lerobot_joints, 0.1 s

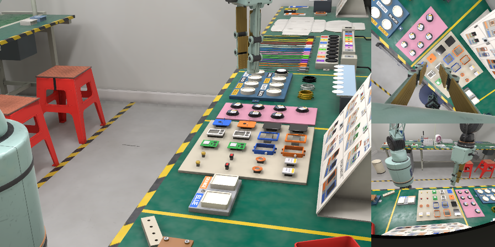R joints 45 33 105 0 43 6, 556 -521 1008, 0 0 -100, -77 -63 0, 46. Torso joints 113. Camera -788 -753 1371, 89 28 -37, 28 -96 -4
{"j1.pos": 44.6, "j2.pos": 32.8, "j3.pos": 104.7, "j4.pos": -0.4, "j5.pos": 42.5, "j6.pos": 6.4, "grip.pos": 26, "t1.pos": 112.6}

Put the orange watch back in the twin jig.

{"j1.pos": 44.5, "j2.pos": 34.4, "j3.pos": 105.5, "j4.pos": -0.3, "j5.pos": 40.3, "j6.pos": 16.1, "grip.pos": 26, "t1.pos": 112.7}
